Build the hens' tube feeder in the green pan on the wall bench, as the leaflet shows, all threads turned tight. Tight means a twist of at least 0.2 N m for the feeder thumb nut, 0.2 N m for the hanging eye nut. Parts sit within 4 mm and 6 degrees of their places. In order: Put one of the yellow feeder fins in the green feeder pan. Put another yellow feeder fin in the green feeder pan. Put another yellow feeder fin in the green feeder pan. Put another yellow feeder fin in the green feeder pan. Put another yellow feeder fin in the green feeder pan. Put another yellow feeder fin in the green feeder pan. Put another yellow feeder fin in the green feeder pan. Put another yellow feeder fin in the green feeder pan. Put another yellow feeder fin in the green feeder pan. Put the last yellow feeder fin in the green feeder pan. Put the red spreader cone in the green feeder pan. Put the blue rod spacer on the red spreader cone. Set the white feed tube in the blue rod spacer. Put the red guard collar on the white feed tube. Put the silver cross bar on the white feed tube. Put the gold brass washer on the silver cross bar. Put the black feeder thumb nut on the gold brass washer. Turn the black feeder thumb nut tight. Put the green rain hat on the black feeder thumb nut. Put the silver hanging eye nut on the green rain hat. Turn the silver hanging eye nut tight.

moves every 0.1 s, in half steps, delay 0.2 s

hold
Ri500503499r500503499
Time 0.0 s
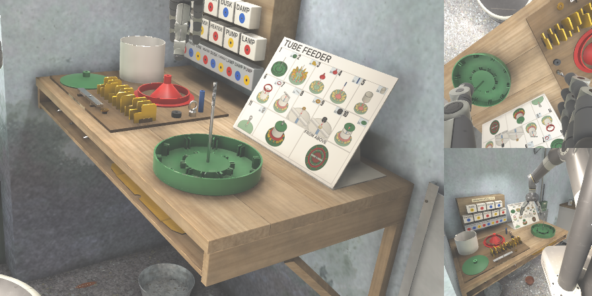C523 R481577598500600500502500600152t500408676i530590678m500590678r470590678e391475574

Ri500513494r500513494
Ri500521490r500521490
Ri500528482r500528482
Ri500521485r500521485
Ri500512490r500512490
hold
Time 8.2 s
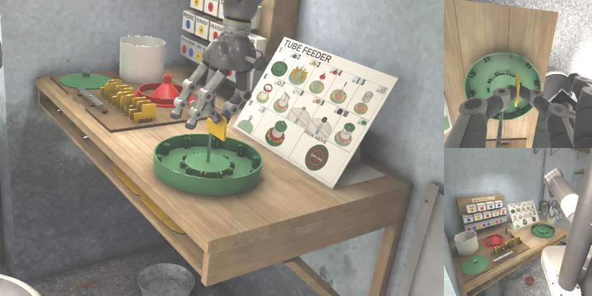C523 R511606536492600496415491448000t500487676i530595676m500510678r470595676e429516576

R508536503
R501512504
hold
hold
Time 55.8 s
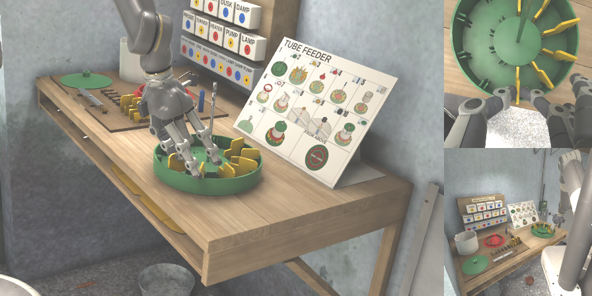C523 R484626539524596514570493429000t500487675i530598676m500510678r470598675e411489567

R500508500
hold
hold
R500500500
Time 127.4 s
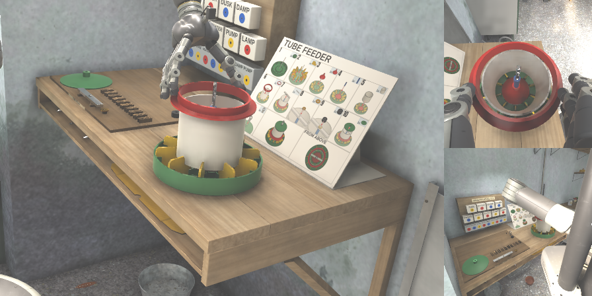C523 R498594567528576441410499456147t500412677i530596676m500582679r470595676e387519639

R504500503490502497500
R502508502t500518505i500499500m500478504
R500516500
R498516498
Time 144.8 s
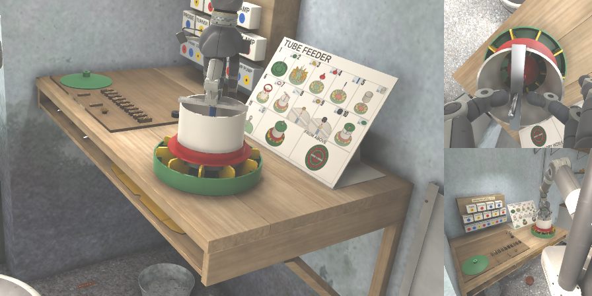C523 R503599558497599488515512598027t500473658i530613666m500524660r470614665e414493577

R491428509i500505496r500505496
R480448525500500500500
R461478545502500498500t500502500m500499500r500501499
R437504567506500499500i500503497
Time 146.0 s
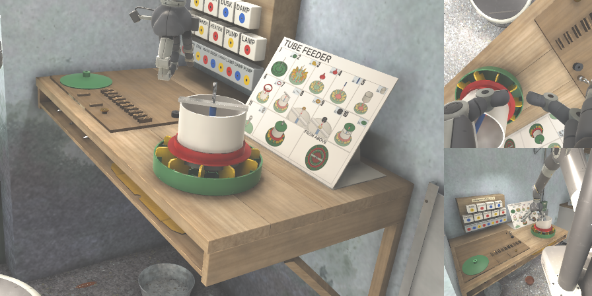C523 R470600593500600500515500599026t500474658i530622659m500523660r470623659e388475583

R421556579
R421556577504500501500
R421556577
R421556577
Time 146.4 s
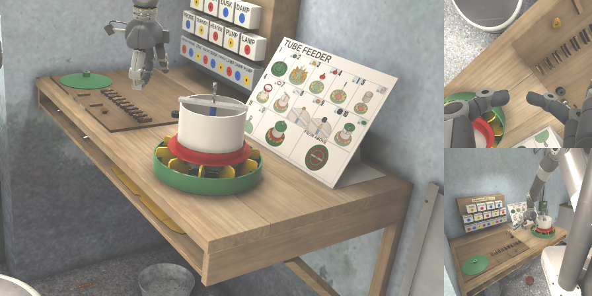C523 R452613611501600503515497599026t500474658i530622659m500523660r470623659e383475590

R423556577
R426554574502500498500
R440544560
R457532540
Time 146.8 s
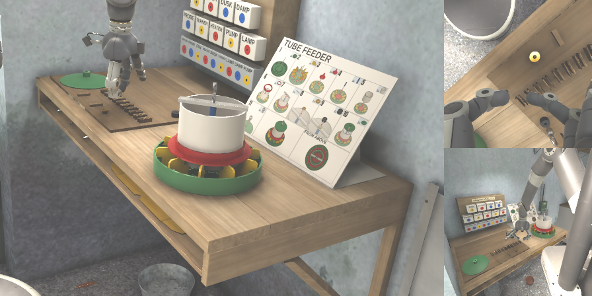C523 R435625628501600504515496599026t500474658i530622659m500523660r470623659e381477600

R476518523
R491508509
hold
hold
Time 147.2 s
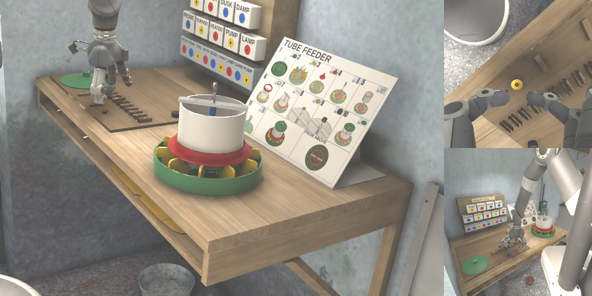C523 R426632636501600505515495599026t500474658i530622659m500523660r470623659e380479604

hold
hold
R500516500
R500534500
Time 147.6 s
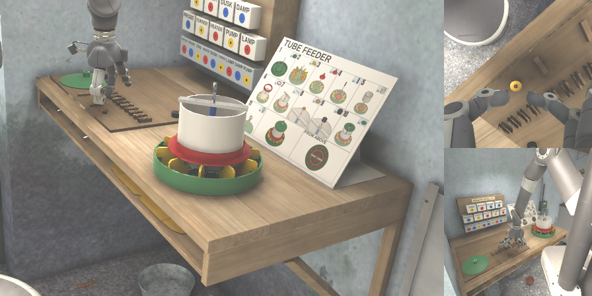C523 R426632636501600505515495599026t500474658i530622659m500523660r470623659e381479604

R502536500e519520519
R502528500t500504500i500503498m500495500r500502498e516518515
R498516498t500505500e511510506
R500506498m500495500e504504501
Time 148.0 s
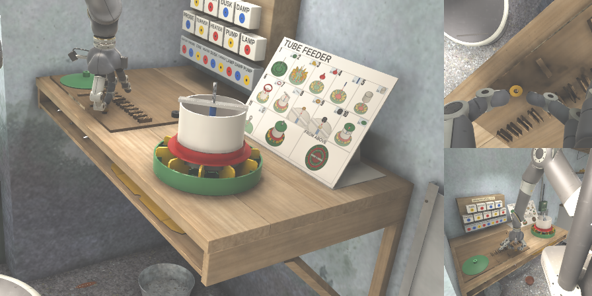C523 R427638636501600505515495599026t500474658i530622659m500523660r470623659e385484608

Rt500504500m500495500e502502500
R500500500t500498500m500495500
Rm500495500
Rt500501499i500499501m500497498r500502498
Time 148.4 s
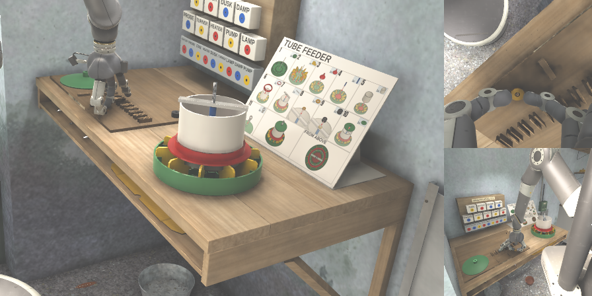C523 R427640636501600505515495599016t500478658i530624657m500518661r470622659e385484608

Rt500503498i500494505m500496497r500498501
Rt500504498i500493506m500497497r500495504
Rt500505498i500492506m500495497r500494505
Rt500504499i500492506m500495498r500496503
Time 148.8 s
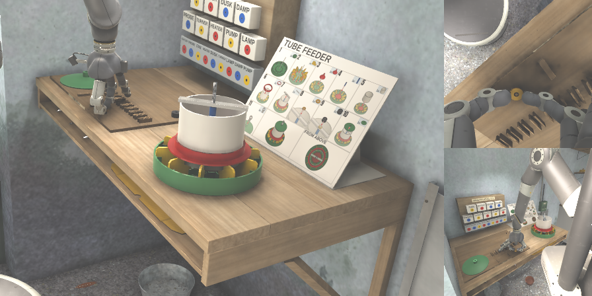C523 R427640636501600505515495599016t500477658i530620660m500516660r470617664e385484608

R500492500i500492506r500497502
R500480500i500492505
R503458496i500492505r500497502
R512432488i500492505r500496502
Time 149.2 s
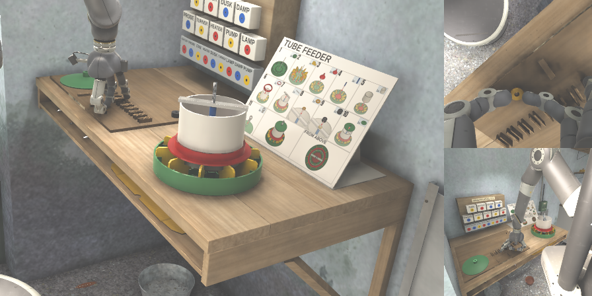C523 R427638636501600505515495599016t500478658i530611667m500517661r470612668e384483607

R529420470i500493504m500494497r500496503
R553420447i500493504r500496502
R571430430500500502500r500496502
R581444421r500499500e508488459
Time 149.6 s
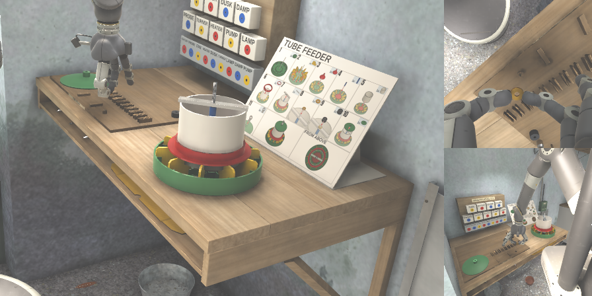C523 R433621629502600506515494599015t500478658i530603672m500517661r470608670e378475596

R582452417r500497501
R583454418r500496502
R584454416
R584454416r500496502
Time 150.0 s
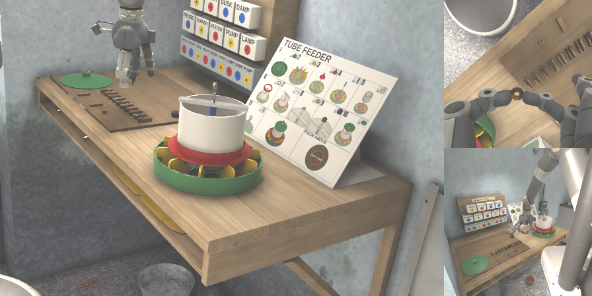C523 R451609612501600506515494599015t500478658i530600674m500517661r470604672e382473587

R582454417
R582454417
R582452415
R580452415e537516483
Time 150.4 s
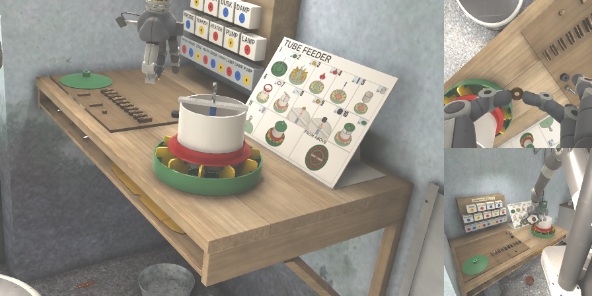C523 R470599593500600506515494599015t500478658i530600674m500517661r470600674e388474581

R580452415
R580454417
R580454417
R577456421
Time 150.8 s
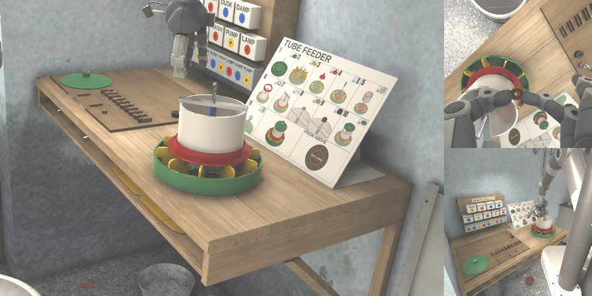C523 R488588574500600506515494599015t500478658i530600674m500517661r470600674e398479576

R563466435
R543478454
R524488475
R509494491
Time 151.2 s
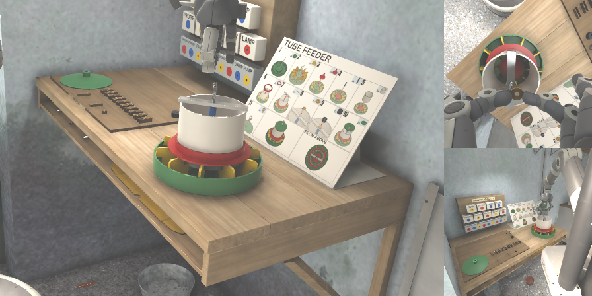C523 R502580559500600506515494599015t500478658i530600674m500517661r470600674e407486570

hold
hold
R500516500
R502530500
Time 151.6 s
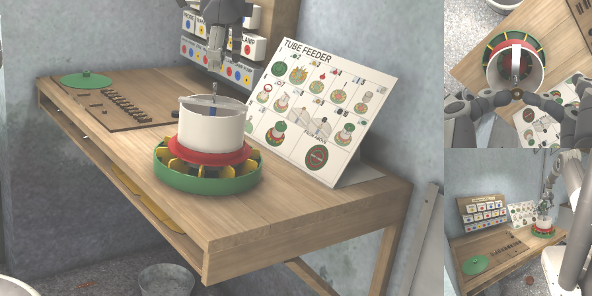C523 R503580558501600505515495599015t500478658i530600674m500517661r470600674e408486569

R502534500
R502532500
R500526500
R500518500
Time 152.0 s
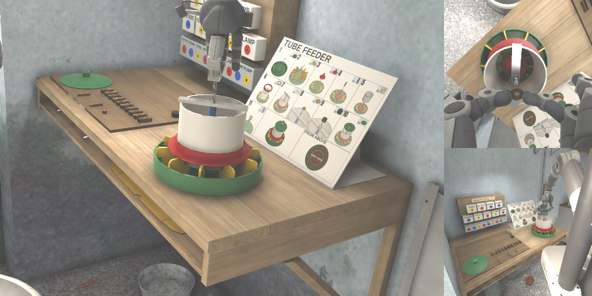C523 R504586558500600505515495599015t500478658i530600674m500517661r470600674e410488570

R500508500
hold
hold
R500514500
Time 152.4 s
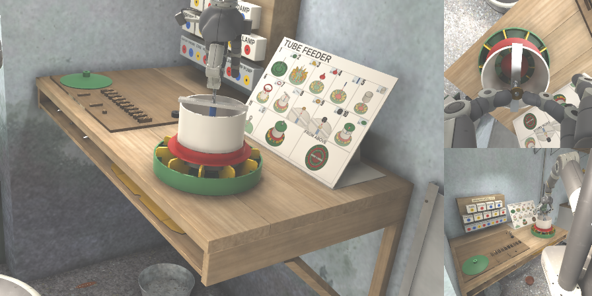C523 R504589558501600505515495599015t500478658i530600674m500517660r470600674e411489570

R500528500
R500538500e511512508
R500538500
R500530500
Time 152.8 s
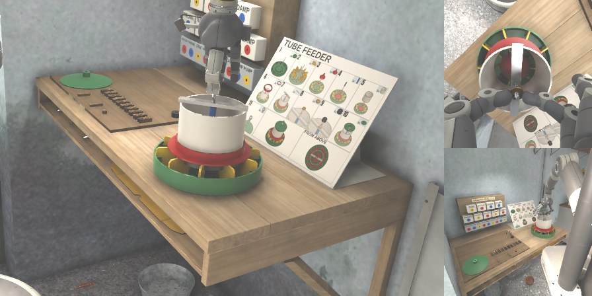C523 R504594558500600505515495599015t500478658i530600674m500517660r470600674e412490570

R500520498t500502499m500495497
R500510498t500501500m500498499
R500504500t500499500m500501500
Rt500498500m500503500
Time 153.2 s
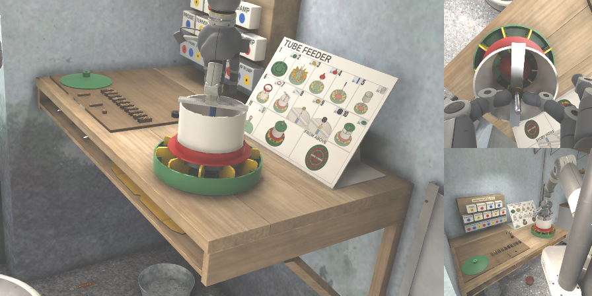C523 R504599558501600505515495599015t500478658i530600674m500517660r470600674e414492570

Rt500496500m500504500
Rt500494500i500504498m500508500r500504498
Rt500496500i500514492m500506500r500514492
Rt500498500i500518488r500519488
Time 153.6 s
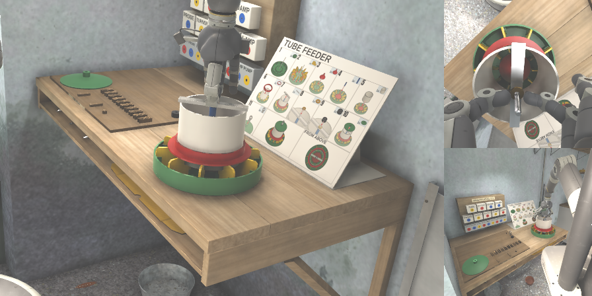C523 R504599558501600505515495599022t500475658i530600674m500521660r470600673e414492571

R500488500i500516489r500516489
R500468500i500512491r500512491
R498446500i500508494r500507494
R498428500i500505496r500505496
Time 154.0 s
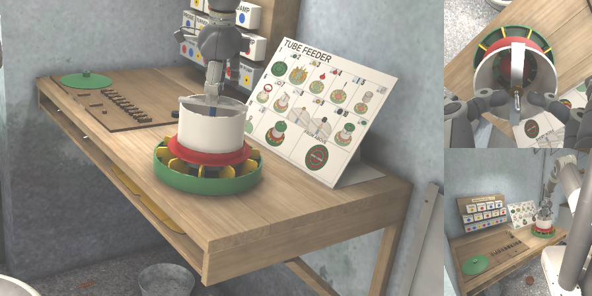C523 R504596558501600505515495599028t500473658i530619661m500525661r470619662e413491570

R493434519500494500500t500496500i500502498m500504500
R480458550500486500500r500504497
R467490580500480502500i500501499r500502498
R462522603500476502500
